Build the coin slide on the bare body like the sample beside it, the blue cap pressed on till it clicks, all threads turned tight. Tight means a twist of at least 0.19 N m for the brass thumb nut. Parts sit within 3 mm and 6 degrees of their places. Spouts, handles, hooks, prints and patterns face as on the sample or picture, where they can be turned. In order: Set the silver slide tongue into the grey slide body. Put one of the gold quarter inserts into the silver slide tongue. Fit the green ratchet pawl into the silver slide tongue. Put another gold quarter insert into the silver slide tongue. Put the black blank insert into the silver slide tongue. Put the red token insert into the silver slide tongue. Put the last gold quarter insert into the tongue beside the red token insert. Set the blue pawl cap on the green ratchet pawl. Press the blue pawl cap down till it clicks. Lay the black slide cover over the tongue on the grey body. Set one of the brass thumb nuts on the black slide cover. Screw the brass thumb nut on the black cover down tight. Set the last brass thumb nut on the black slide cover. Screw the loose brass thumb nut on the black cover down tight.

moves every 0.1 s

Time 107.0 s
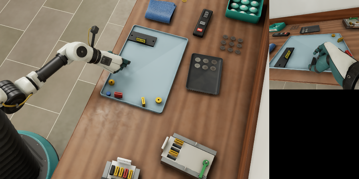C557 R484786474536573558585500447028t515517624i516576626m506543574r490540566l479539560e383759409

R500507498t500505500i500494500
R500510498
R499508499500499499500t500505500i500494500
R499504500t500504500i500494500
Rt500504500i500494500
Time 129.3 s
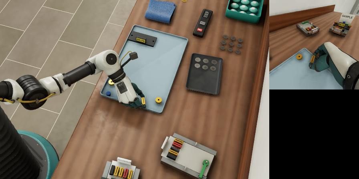C557 R506791425557582507512500401018t515524625i515569626m506543574r490540566l478540559e406747407

Rt500501499i500497499
Rt501507498i501492498m500500499r500500499
Rt501513496i502487496m500500497r500500497l501500497
Rt501517496i502484496
Rm500500497r500500497
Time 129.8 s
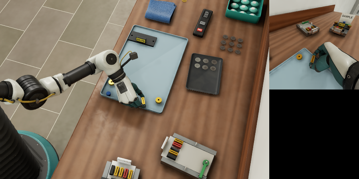C557 R506791425557582507512500401016t515525624i515567625m506544571r490540563l479540557e406747407

Rm500500497r500500497l501500498
R499493499t502516496m500500497l500500498
R500479496500498500500m500500497r500500497l500500498
R504466490500495500500m500500497l500500498
R510462478501489499500m500500497r500501497l500501498
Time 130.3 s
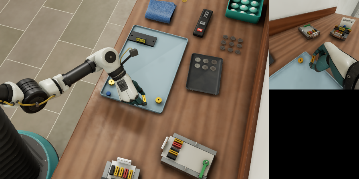C557 R507782422556582510517500402016t515525624i515567625m506544567r490540559l479540554e406748404

R515467467500484500500
R518476462500482500500m500500497l500501498
R520483462500481500500m500501498r499501498
R519489463500481499500
R519492463500481499500
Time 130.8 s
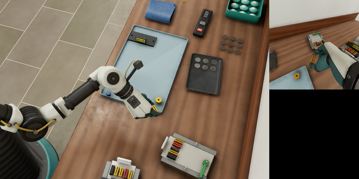C557 R517773404550582528548500412016t515525624i515567625m506545563r490542556l478541551e410752379

R518494464500481500500m500501499r500502499l500501499
R519495463500481500500
R519496462500481500500
R519496462500481500500
R519496462500481500500
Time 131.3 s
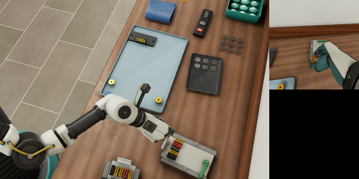C557 R527772385538582543575500434017t515525624i515567625m506545562r490543555l478542551e415743352

R519498463500481500500
R519502463500481500500
R516508468500484499500
R509519481501490499500
R502525493
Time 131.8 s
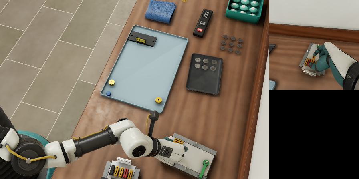C557 R535778371525582552590500456017t515525624i515567625m506545562r490543555l478542551e419734344

R498517501
hold
R498498501
hold
R498498500
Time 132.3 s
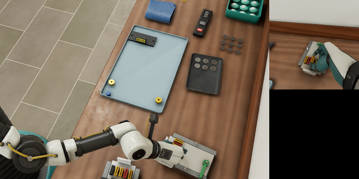C557 R535782371526582552590500455017t515525624i515567625m506545562r490543555l478542550e419735346

R497499500499501500500
R497501500497501500500
R497503501497501500500
R498504501
R498504501
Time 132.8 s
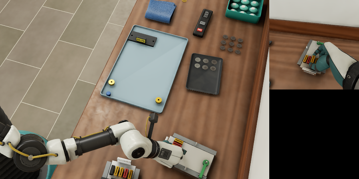C557 R535784371526583549589499454017t515525624i515567625m506545562r490543555l478542550e419737348

R498504500
R498504500
R498504500
R498504500
R498503501
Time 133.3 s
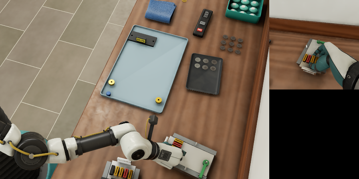C557 R535786371526583549589499454017t516525624i515567625m506545562r490543555l478542550e419737349

R498497501
Rt499515496
hold
hold
hold
hold
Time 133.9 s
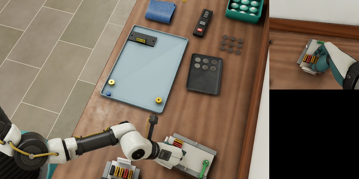C557 R535786371526583549589499454017t515525624i515567626m506545562r490543555l478542550e419737349

Rt501508499i502491498
Rt500501500i500499500
Rt500498500i500502500
Rt500496500i500504500
hold
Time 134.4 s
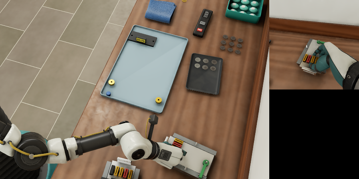C557 R535786371526583549589499454020t515523624i515571626m506545562r490543555l478542550e419737349

Ri500502500
hold
Rt499496500
hold
Rt499495500
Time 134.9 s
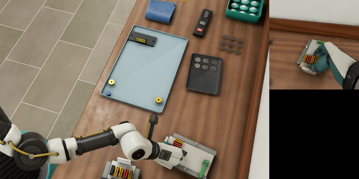C557 R535786371526583549589499454021t515522624i515572626m506545562r490543555l478542550e419737349

Rt499495500
Rt499495500
R497499500t499495500
R496499499t498494500
R495498497
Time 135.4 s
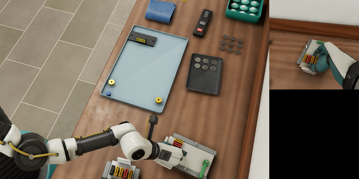C557 R535786371526583549589499454022t516522624i515572626m506545562r490543555l478542550e419737349

R495498496
R493492498499500500500
R488480506498500501500t497493500
R480474518496499502500t499502501i500495500m500498512r500497511l501497509
R469479532493498503500t500502501
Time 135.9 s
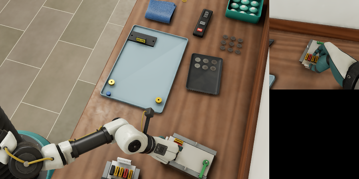C557 R529779374524586546589499455021t514521624i515570626m506543569r490541561l479540555e417736342

R462488540491497504500
R460494544491497505500t501502500
R460497545491497505500t501505499i501494498m500501500r500500499
R460498544490497505500t501503500i500499500r500500499
R460498544490497505500t500502500r500499500
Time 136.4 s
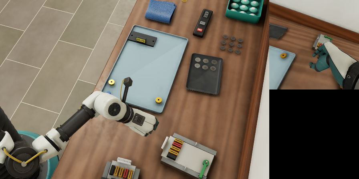C557 R508778395515594531591499459013t515527624i516565625m506544574r490540565l479539559e411744345

R460497545490497505500m500500501r500500501
R460498546490497505500
R460498545490498505500
R460499545490498505500
R460501544490497504500
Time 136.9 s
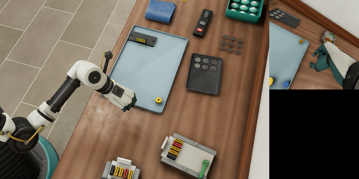C557 R488778418506599515593499463014t515526624i515567626m506544574r490540566l479539559e401758372

R460505544490497504500
R461510543491497504500
R466517537492498504500
R475524526494499503500
R485523515496499501500
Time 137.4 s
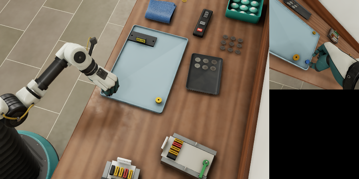C557 R471786435500600501594500466014t515526624i515567626m506544574r490540566l479539559e387762397

R493514506
hold
hold
hold
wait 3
R500498500
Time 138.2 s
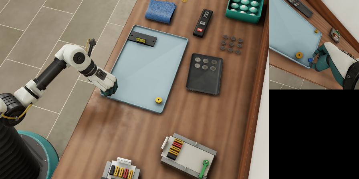C557 R470789436500600500594500467014t515526624i515567626m506544574r490540566l479539559e384763398

hold
hold
hold
R499504499
R498509499t500505500i500494500
R498512499
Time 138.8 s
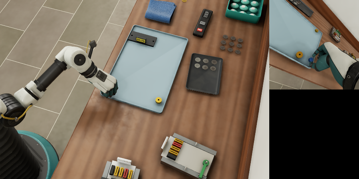C557 R470792436500600500594500467010t515529624i515564626m506544574r490540566l479539559e384763397

R499509500t500505500i500493499
R499505500t500504500i501493500
Rt500502499i500496499
R498500500t501508498i502492497m500500498r500500498l500500499
R498500500500500501500t501513496i502487495m500500497r500500497l501500497
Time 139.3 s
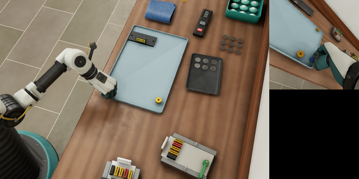C557 R470794436500600500594500467006t515531624i516559625m506544574r490540565l479539559e384763397

Rt501515496i502486495r500500497
Rm500500497r500500497l501501497
Rt502515496m500500497r500500497l501500497
Rm500500497r500500497l500500498
Rm500500497r500500497l500500498
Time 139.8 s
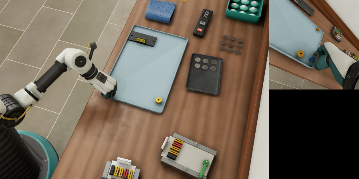C557 R470794436500600500594500467005t515532624i516559625m507544569r490540561l479539555e384763397

R499491500
R499478500m500500497r500501497l500501498
R500465500
R499459500m500500497l500501498
R499466500
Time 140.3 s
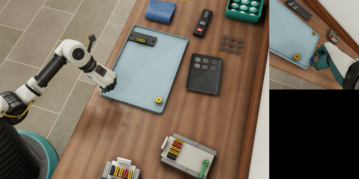C557 R470780435500600500594500467005t515532624i516559625m507544565r490541557l479541552e386762399

R498483500m500500497r500501499l500501499
R499494500
hold
Rm500501499r499501499
hold
B504500497
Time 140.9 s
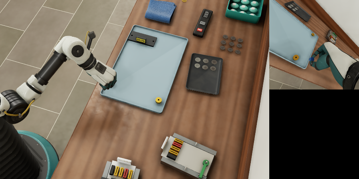C557 R470778435500600500594500467005t515532624i516559625m507545562r490542556l478541551e387761400

B511499491
B520497484
B528496478
B535496472
B540495468
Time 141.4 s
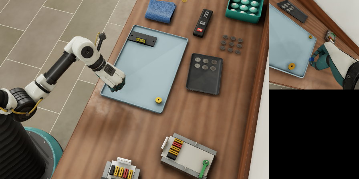C557 R481778433500600500592500461005t515532624i516559625m507545562r490542556l478541551e396761403

B543494465
B545494463
B547494462
B546494463
B544494464
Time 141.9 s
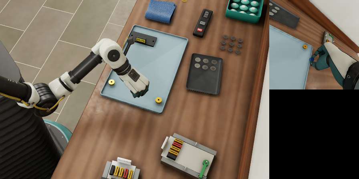C557 R504778426500600500586500448005t515532624i516559625m507545562r490542556l478541551e415761408

B541494466
R498498500 B537495471
B531496475
B523497481
B516498487
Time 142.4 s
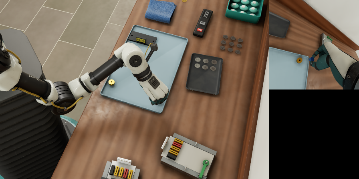C557 R520779418499600500580501440005t515532624i516559625m507545562r490542556l478541551e429761409

B508499494
hold
hold
hold
hold
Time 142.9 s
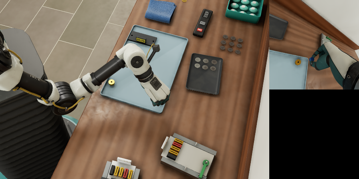C557 R521778417500600500579500439005t515532624i516559625m507545562r490542556l478541551e431761409

hold
hold
hold
hold
R503486493
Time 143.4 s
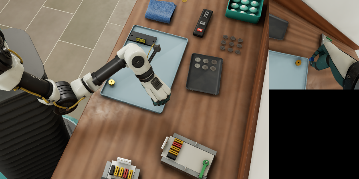C557 R521778417500600500579500439005t515532624i516559625m507545562r490542556l478541551e431761409

R509476485500499500500
R518475473500497500500
R524483463500496500500
R527490457500496500500
R528494457500496499500
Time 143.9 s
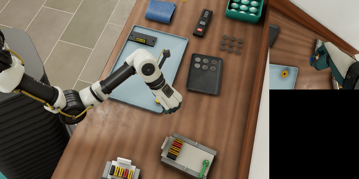C557 R532770402499600500582501443005t515532624i516559625m507545562r490542556l478541551e442756395

R528497458500496499500
R527498458500496500500
R527498457500496500500
R528497456500496499500
R528499457500496499500
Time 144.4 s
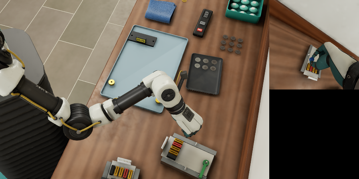C557 R547770380499600500586501449005t515532624i516559625m507545562r490542556l478541551e451747378

R528502457500496499500
R527506458500496499500
R525511461499497499500t503514495r500501500
R518518470499498499500
R511522483499498499500
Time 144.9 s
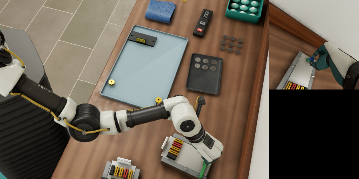C557 R561775359499600500589501454005t516532624i516559625m507545562r490543556l478541551e459737373

R504515493
R500505499
R498499501
hold
hold
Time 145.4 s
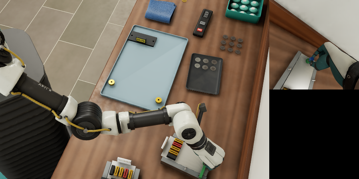C557 R562780357500600500589500455005t517532624i516559625m507545562r490543556l478541551e459736374

Rt500514496
hold
R497499502
R496501502
hold
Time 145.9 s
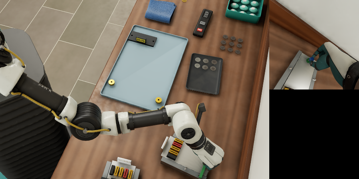C557 R562781358500600500589500455005t516532624i516559625m507545562r490543556l478541551e459737374

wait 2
R498498501
R498498501500500499500
R498499501
R498501500
R498503501
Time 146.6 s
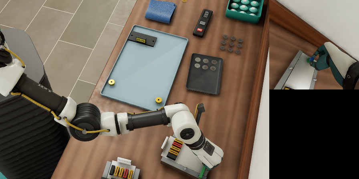C557 R562781358501600500589499455005t516532624i516559625m507545562r490543556l478541551e458738374

R498504501
R498504501
hold
hold
R498499500t500512496i502488496
Rt500505499i501495499
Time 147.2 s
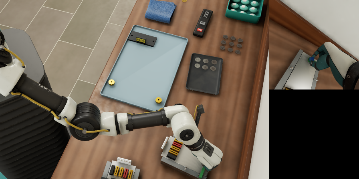C557 R561783358501600500589499455005t516532624i516560626m507545562r490543556l478541551e458738375

Rt500499500i500501500
Rt500497500i500503500
R499498500t500495500i499504500
Rt500493500i499507499m500499504r500499502l500500502
Rt500496500r500498506l500499503
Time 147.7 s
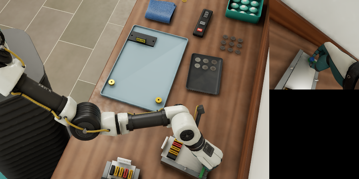C557 R562784358500600500589500455014t516526624i515566625m507545564r490542557l478541552e458738375

Ri500503500m500499508r500499505l501497504
Rm500500504l501498505
Rr500500502l500500503
Rm499500502r500500502l500500503
R501491499r500500502
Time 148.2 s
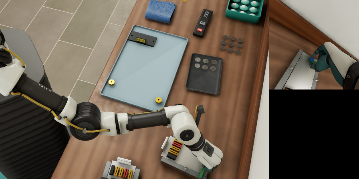C557 R562783358500600500589499455016t516525624i515568626m506544570r490541563l478539558e458738375

R504483497r500500502
R509484494m500500502l501500501
R512492492m500500502
R509497494500499500500m500500502r500499501
R503498498m500500502
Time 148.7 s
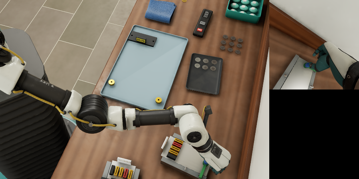C557 R567779355500600500590500456016t516525624i515568626m506543573r490541565l479539559e464731378

Rm500500502r500499501
hold
hold
hold
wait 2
R497497501
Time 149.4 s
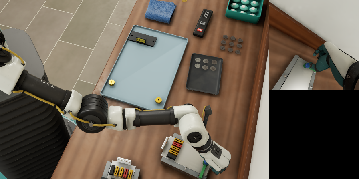C557 R567779355500600500590499456016t516525624i515568626m506543574r490540566l479539559e464731378

hold
hold
hold
R499499500501501500500
R499500500
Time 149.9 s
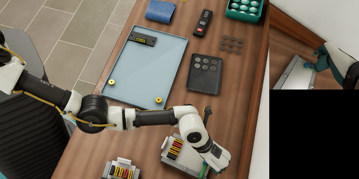C557 R567780355500600501589500455016t516525624i515568626m506543574r490540566l479539559e464731377

R498503501
R498505501
R498506501
R497508501
R497510501t499501501
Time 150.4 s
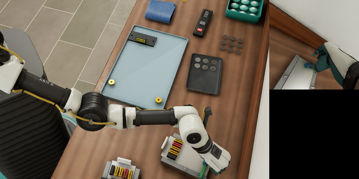C557 R567780355501600501589500455015t515526624i515568626m506543574r490540566l479539559e465730379

R498513500
R498515500
R497517501
R497513501
R497506501
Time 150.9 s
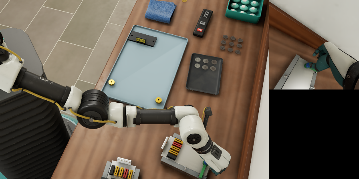C557 R567781355500600502589500455015t515526624i515568626m506543574r490540566l479539559e466728379

R497497501
R497487501
R498486501t499499500
hold
hold
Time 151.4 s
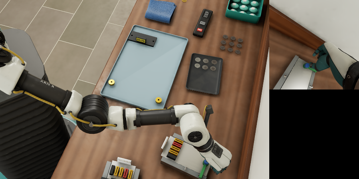C557 R567778355500600501589500455015t514526625i515568626m506543574r490540566l479539559e464730377

R497497501t501500500
hold
hold
R496489508499495501500t500489500i500510500
R492482517498490501500t500483500i500516500
R488484526497485501500
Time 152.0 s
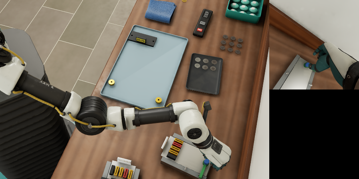C557 R566774358500600499592500461028t515517625i515577626m506543574r490540566l479539559e463732376

R485493530496482501500
R485497533496480501500
R485499534496480501500
R486498534496480501500
R485499533496480501500
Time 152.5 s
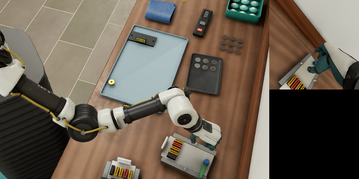C557 R559773374500600491600500494040t515509625i515584626m506543574r490540566l479539559e456741374

R485498533496480500500
R485498533496480500500
R485498533496480499500
R485498533496480499500
R485499532496481499500
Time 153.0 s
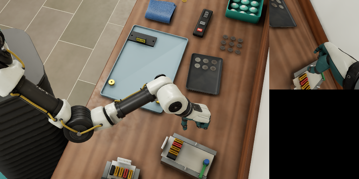C557 R552773390505599484596500529040t515509625i515584626m506543574r490540566l479539559e451746377

R486498533496481498500
R485499532496480498500
R485498533496480498500
R485498532497480498500
R485498532497481498500
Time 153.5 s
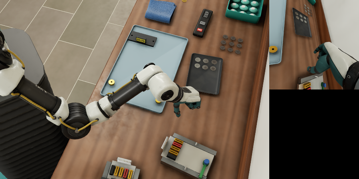C557 R545773407515597480580500561040t515509625i515584626m506543574r490540566l479539559e447751382

R485499531497481497500
R485499533497480497500
R484498532497480497500
R485498532498480496500
R485498532498480496500
